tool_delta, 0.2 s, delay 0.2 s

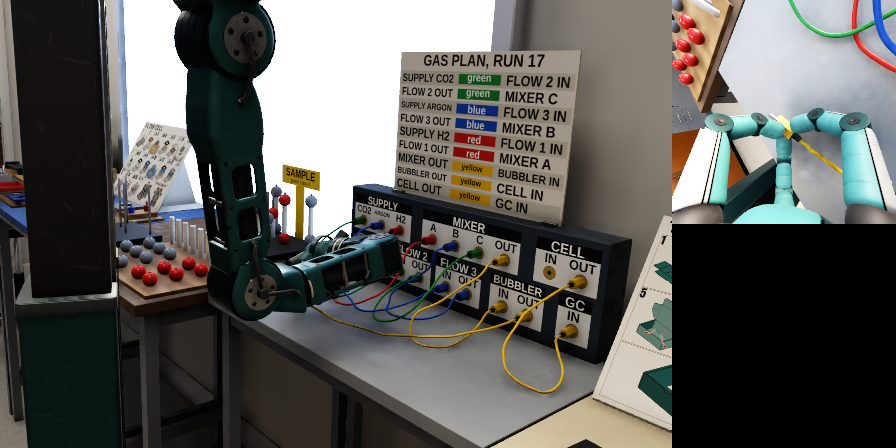R -62 425 1196, -47 77 43, 57 64 -52, 11, tips 0 -9 133, 15 8 137, -14 8 137. Base. Camera 456, 1 22 98, 100 -3 0

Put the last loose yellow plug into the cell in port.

R518495422501516519489t500500500i490494493m511494493 B500500500
